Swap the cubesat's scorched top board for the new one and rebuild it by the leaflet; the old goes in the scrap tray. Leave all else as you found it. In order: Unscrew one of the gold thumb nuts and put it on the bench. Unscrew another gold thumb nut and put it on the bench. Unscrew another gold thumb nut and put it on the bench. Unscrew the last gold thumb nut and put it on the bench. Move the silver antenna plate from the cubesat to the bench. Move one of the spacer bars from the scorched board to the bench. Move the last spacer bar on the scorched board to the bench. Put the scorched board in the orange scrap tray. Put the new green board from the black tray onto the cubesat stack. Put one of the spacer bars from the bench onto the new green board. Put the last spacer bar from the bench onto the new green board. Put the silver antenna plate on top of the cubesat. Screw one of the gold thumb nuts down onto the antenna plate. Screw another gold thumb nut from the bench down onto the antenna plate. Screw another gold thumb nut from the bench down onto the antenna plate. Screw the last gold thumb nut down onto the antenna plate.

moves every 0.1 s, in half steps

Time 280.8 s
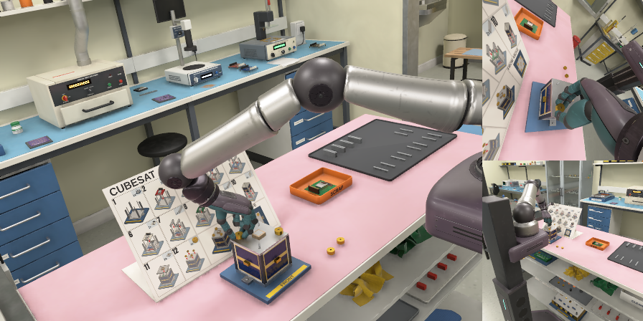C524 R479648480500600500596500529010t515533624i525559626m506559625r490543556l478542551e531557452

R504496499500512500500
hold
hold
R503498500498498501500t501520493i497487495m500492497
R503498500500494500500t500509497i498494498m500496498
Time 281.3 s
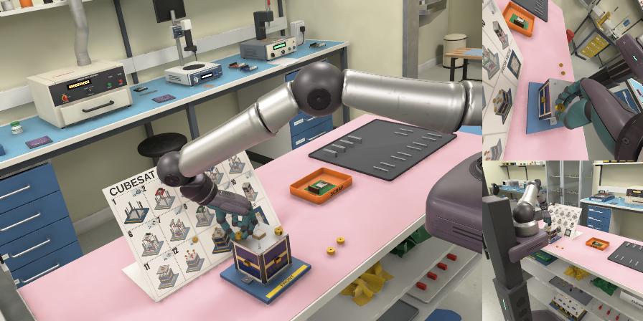C524 R479648480500600500597500524010t515533624i525559626m506559625r490543556l478542551e531559453

R504498499500490500500t500499500i500501500m500501500
R504498499500484500500t500497500i500503500m500502500
R504498499500470500500t500496500i500504500m500505500
R503498500500452500500t500493500i500509499m500508500r500499502l500499501
R503498500501418502500t500494500i499508499m501507500r500498506l501498505
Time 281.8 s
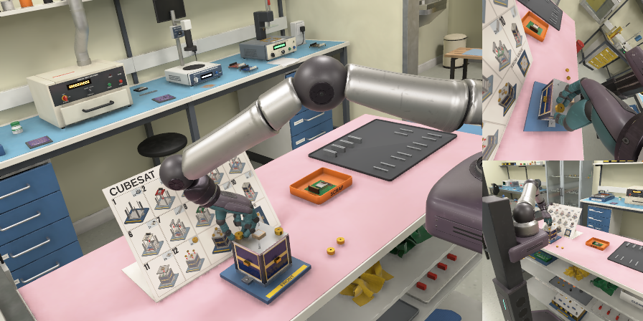C524 R479648480500600500590500545023t515527624i525566625m505565625r490542557l478542552e531555450

R503496500501386502500t500497501i499505500m501506501r500499504l500499503
R506496498500364500500i499501500m501502500r500498504l501498505e541398454
R505496496500354500500t500501500r500499505l500499504
R505498496500352500500i500499500m500499500
R503498498500352500500r500501503
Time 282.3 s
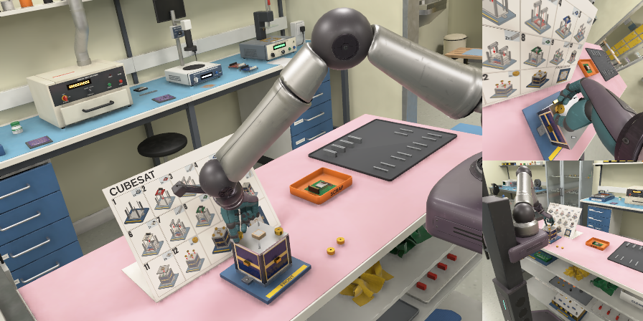C524 R479648480500600500511500599027t516526624i524568625m507568625r490540564l478539558e540535442

R503496498501352502500r500500502l501500501
R505496496501356502500l501500501e540446497
R508498497500382500500r500500501
R509500496499414498500
R508502497497436500500
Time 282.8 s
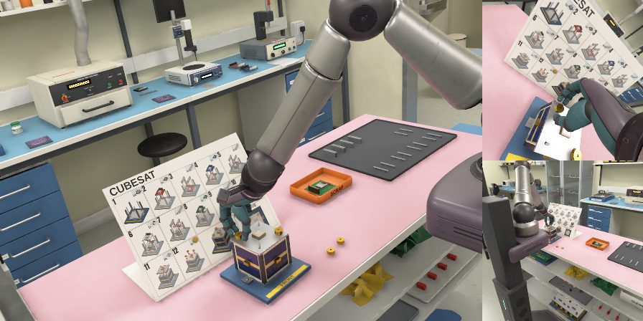C524 R480648480500600500430500571027t516526624i524568625m506568625r490540566l479539559e548524440

R506502498498446501500
R506500498498448501500
R503494498500434500500
R498494501501404502500t498498501
R500496503500376503500t499499500i500497499e466538545
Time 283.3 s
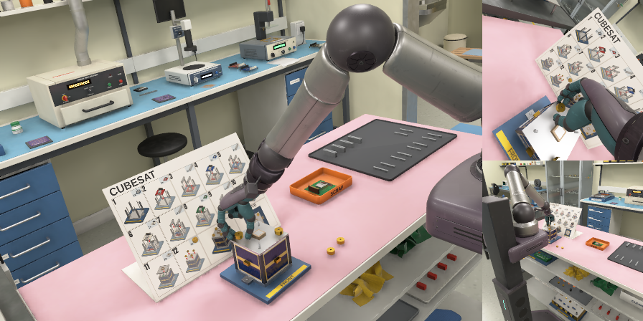C524 R480648479501600500403501525028t515525624i524568626m506568625r490540566l479539559e543533424

R501498504500360503500
R502498503498354501500
R504498502498352501500i500501500
R505498504497352500500e467566590
R505498504497352500500
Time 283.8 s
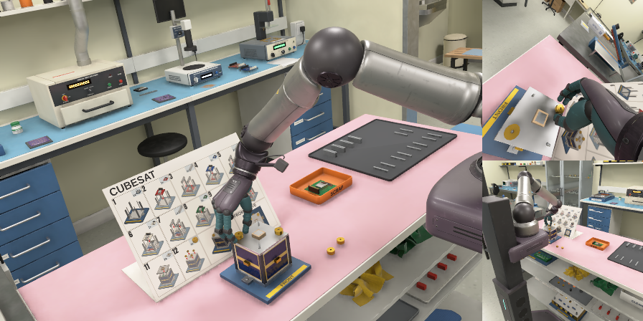C524 R480648479500600501432501426027t515525624i524568625m506568625r490540566l479539559e536542442

R505498504497354500500
R502498503497354500500
R502498503497354500500
R501498502500354500500
R501500502500354500500
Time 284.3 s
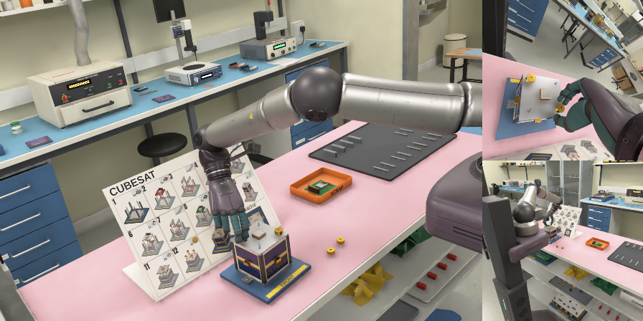C524 R480648480500600501534501406027t515525624i524568625m506568625r490540566l479539559e530561453

R502498499500354500500
R502500499499354498500
R500498497499354498500
R500500497500354500500
R502498496500354500500
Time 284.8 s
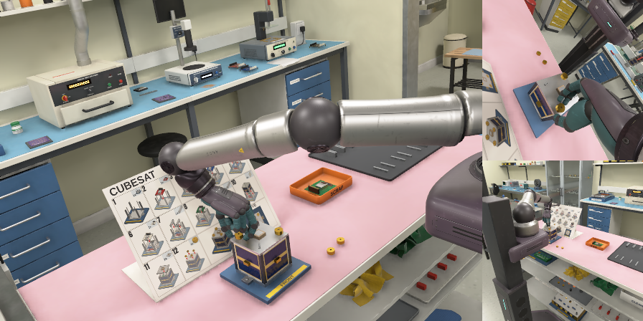C524 R479649480499600500599501487027t515525624i524568625m506568625r490540566l479539559e528573446

R505498496502352499500e510486337
R505498496502352499500e525500316
R504496502503374500500m500502501e535510334
R504496505503420500500m500505502
hold
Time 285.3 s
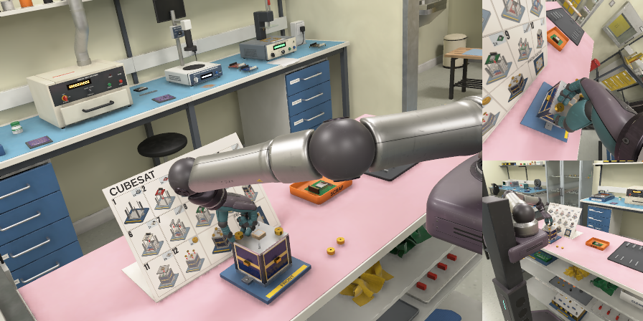C524 R480648479500600500574500568028t515525624i524568625m506568626r490540566l479539559e532572413

Rm500501500
hold
hold
Rm500499500
hold
Re499492506
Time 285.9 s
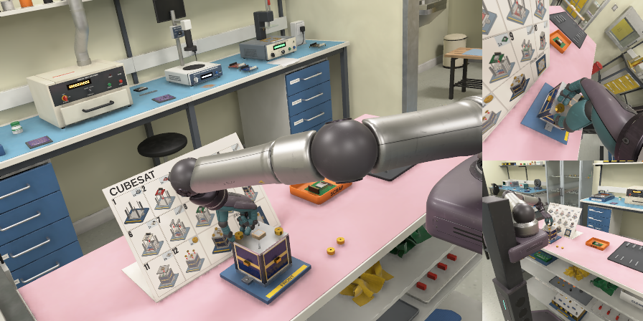C524 R480648479500600500572500569027t515526624i524568625m506568625r490540566l479539559e533572411

Re496478515
Re497464522
Re498462524
Rt500503501i500498501m500496500e498462527
Rt500504501i500497501m500495500e498470524
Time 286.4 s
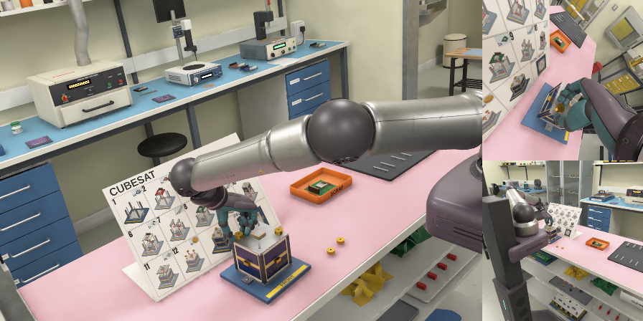C524 R480648479500600500572500569025t515527625i524567626m506566625r490540566l479539559e532565415

Rt500504500i500496500m500495500
R503498498500502500500t500506500i500493500m500495500
Rt500506500i500493500m500495500
R503498500500504500500t500505500m500494500
R503498500500506500500t500503499i500497499m500498499
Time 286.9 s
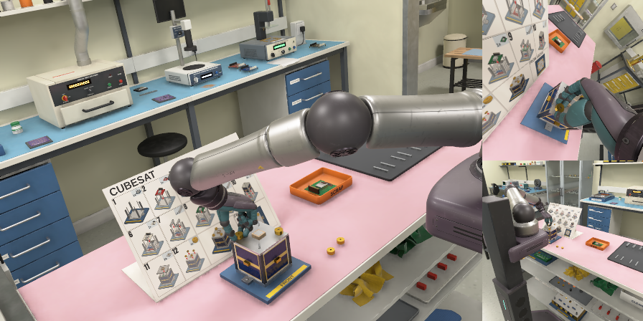C524 R480648479500600500573500568015t515531625i524561626m506561627r490540566l479539559e532563417

R503498500500514500500t501513496i499494498m500494497r500500498l500500499
R502500499500524500500t502522492i498490496m500490495r500500497l500500497
R503498500500546500500t503526490i498488495m499488494
R503498500498570501500r500500497
R503498500498600501500i498488496m499486494r500500497l501501498
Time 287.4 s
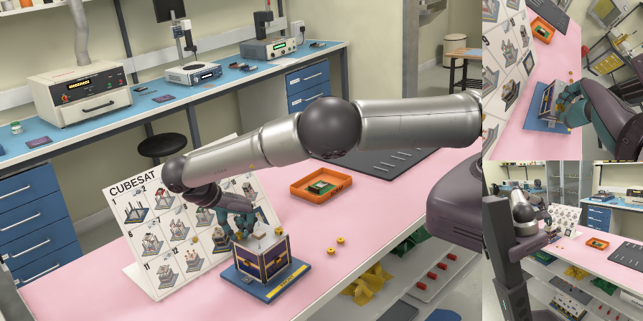C524 R479648479500600500591500542010t514534624i525559625m505560625r490540562l479539556e530567424

R504498502498622501500i497488496m500488495l501501498
R504498502500638500500r500500497l501501498
R504498502498644501500t505523491l500500498
R504498502498648501500r500501497l500500498e509492606
R506498501498648501500
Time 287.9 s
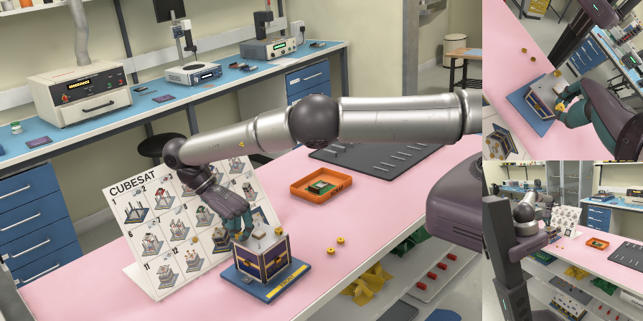C524 R479648480500600501583501445010t513534624i525559625m506560625r490541559l479540553e528573450

R506496501497648500500t506523491r500501498l500501498
R506496501497648500500
R506498501498648501500
R504498499498650501500i497488495r500501499l500501499
R506498498501650502500
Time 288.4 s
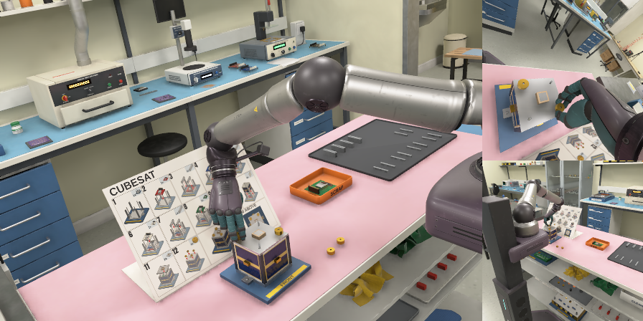C524 R480648480501600500489500401010t515534624i525559625m506559625r490542557l478542551e532556453

R506498498501650502500
R506496498501648502500t505524491r499501499
R506498498500648500500
R505498496500648500500
R505498496500648500500e532446403
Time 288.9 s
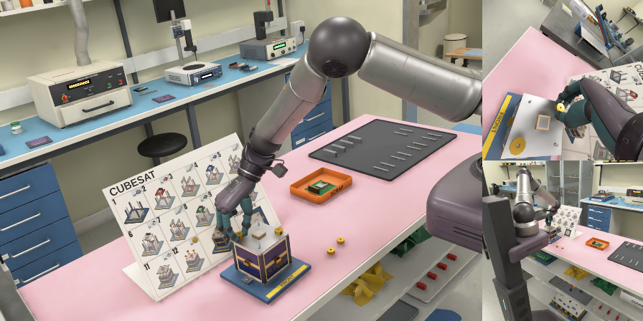C524 R480648480500600499407500464010t515533624i525559625m506558625r490543556l478542551e538538441

R505498496503648500500
R505498496502646499500
R506498498502626499500
R506498498502598499500
R504498499503574500500
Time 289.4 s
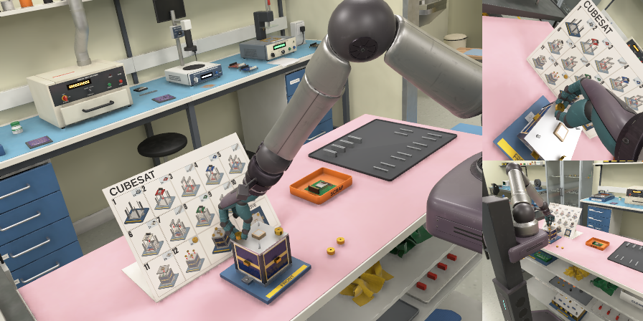C524 R480649480501600499416501553010t515534624i525559625m506559625r490543556l478542551e545530427

R502496499504564502500e521462582
R503496498503560500500
R503496498502558499500
R503498498502554499500
R503498498500550500500
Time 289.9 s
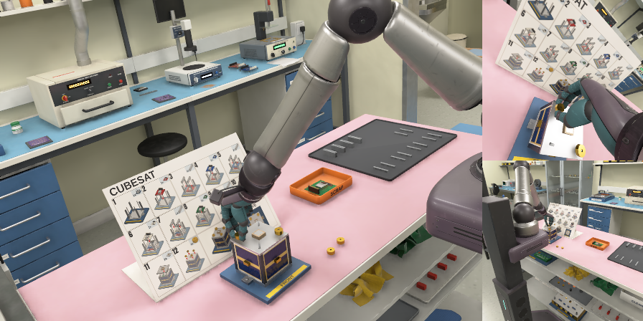C524 R480649479500600500446500584010t516533624i525559625m506558625r490543556l478542551e547525440

R503498498500548500500
R503498498500548500500
R502496499502550499500
R502496499502556499500
R502498499499564498500
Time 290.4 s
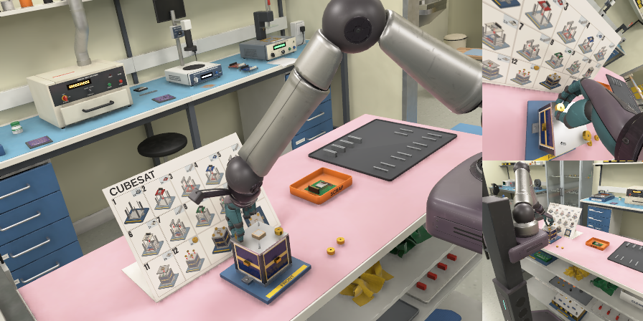C524 R480648479500600500482500598010t516533624i525559625m506559625r490543556l478542551e544529439

R502498499500570500500
R502498499500578500500
R502496499500598500500e461562514
R501498502500618500500
R503498500499614498500
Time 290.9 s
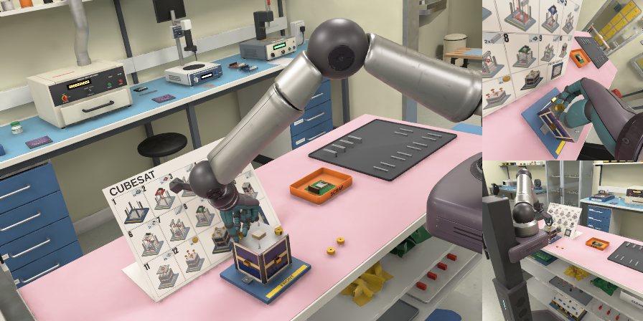C524 R480649479499600500549500587010t515534624i525559625m506559625r490543556l478542551e538539441

R503498500499596498500
R503496500499582498500
R503496500500580500500
R503498500500598500500
R503498500500612500500
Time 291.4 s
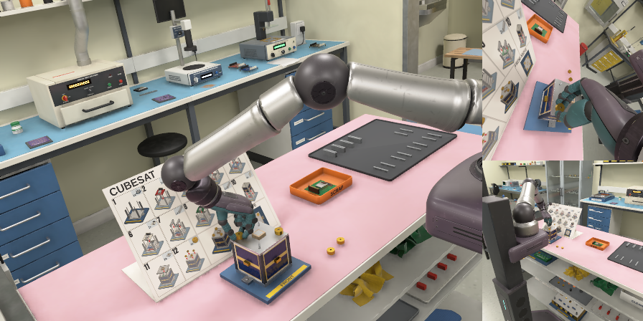C524 R479649479499600501593500537010t515534624i525559625m506559625r490543556l478542551e532554448

R503496500499590498500
hold
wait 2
Rt507524490m500487494
hold
Rt504513496i498494498m500493497
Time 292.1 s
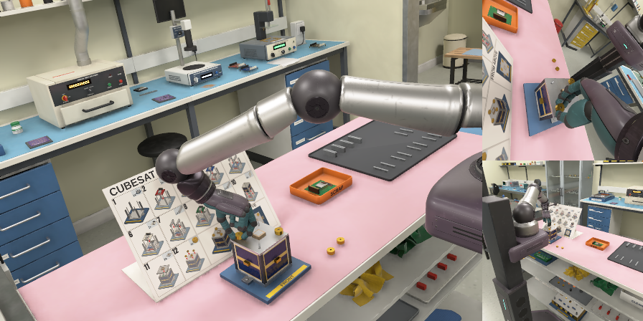C524 R479648479500600500600500507011t514534624i525559625m507560626r490543556l478542551e530562454

Rt499500500i499500500m499500500
Rt500498500i500502500m499502500
Rt500496500i500504500m499504500
R504494499t501492500i500508500m500508500r500499502l500499501
R503484500t501492500i499509500m500507500r501497503l501498505
R503476500500496500500t501495500i499506500r500498506l500499503
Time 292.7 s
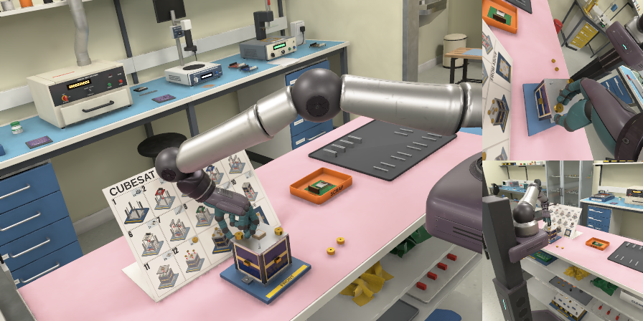C524 R479647479500600500600500507028t514525624i524568625m506568626r490540558l478540554e530562454

R503470500500486500500t501499500i499502500m500501499r500499504l501498506
R504474499501462502500i500499500r500500503
R504480499501432502500i500499500r500500502e510442467
R506488498500406500500r500500502l500500502e520426453
R503492498500388500500r500500502e527416450
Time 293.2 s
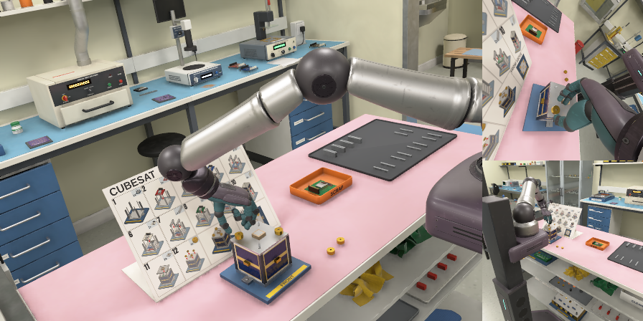C524 R479643480500600500588500547029t514525624i524568625m506569625r490540563l478539559e533552449

R503496498500378500500r500500502
R503496498500374500500r500500502
R504498499500374500500r500500502
R504498499500374500500
R506498498501374502500
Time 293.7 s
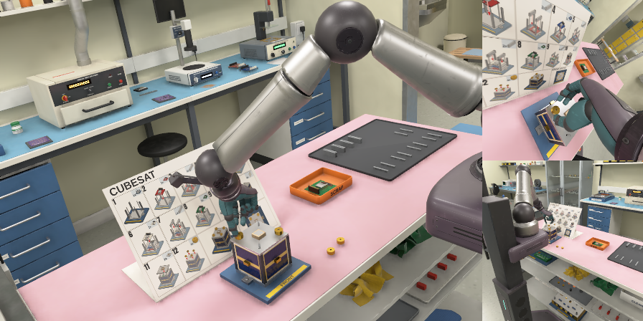C524 R479643480500600499515501599029t514525624i524568625m506569625r490540566l478539559e541533441

R506498498501374502500e548434501
R506498498501374502500
R504498499501374502500
R504498499500380500500
R506500498500392500500
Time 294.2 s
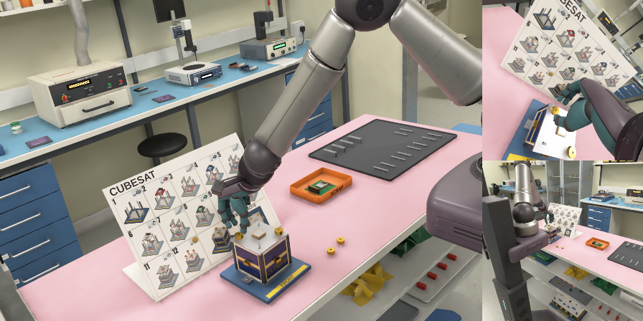C524 R479643480500600501431500572029t514525624i524568625m506569625r490540566l478539559e550521442

R509500498497402500500e491510454
R514498499497404500500e483520458
R523494508498404501500
R553492520500422503500
R589492536500448503500
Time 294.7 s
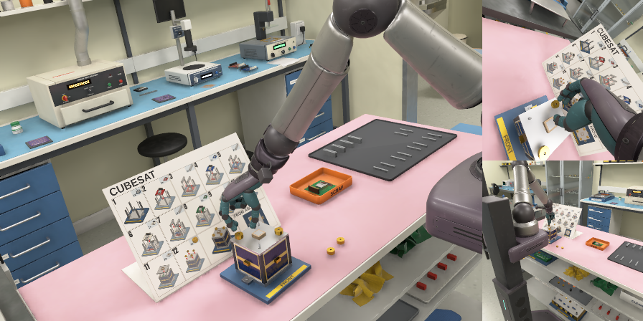C524 R485643481501600500401501513029t514525624i524568625m506569625r490540566l478539559e549523438

R620490543498472501500
R633488548498484501500e528472537
R639490546500490500500e526474535
R640492547500492500500e524480539
R634510545500492500500e510494547
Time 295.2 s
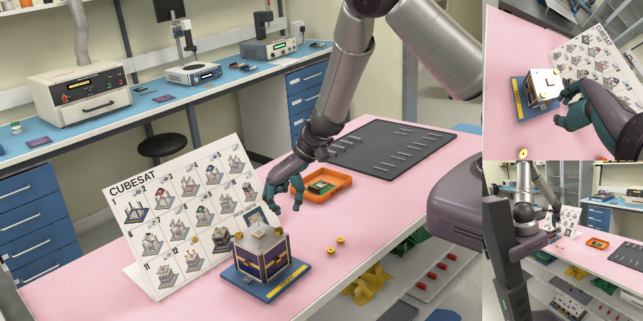C524 R513641491500600500400500502029t514525624i524568625m506569625r490540566l478539559e554517446

R624532542499492498500e490518557
R610564537499492498500e467548570
R600588533499492498500e450574580
R593602530500492500500e447594590
R587604530500492500500e453602590
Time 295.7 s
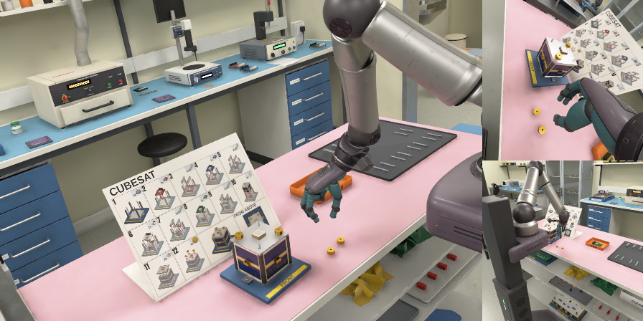C524 R535657499500600500400500495029t514525624i524568625m506569625r490540566l478539559e548527461

R572586523e468588577
R553562518500496500500e480566557
R532534509e491540534
R515516504
hold
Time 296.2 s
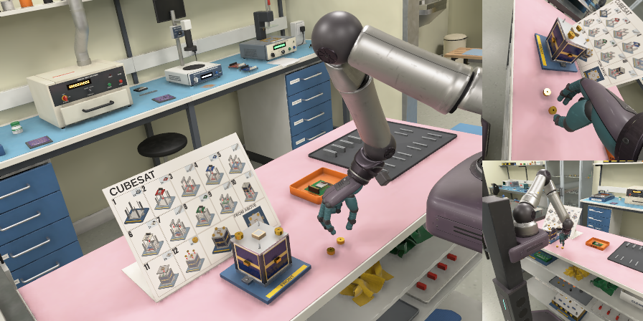C524 R544667502500600500400500493029t514525624i524568625m506569625r490540566l478539559e544540472

hold
hold
R503506500500488500500
R502514499500476500500
R503524500500462500500
R502530499498458501500
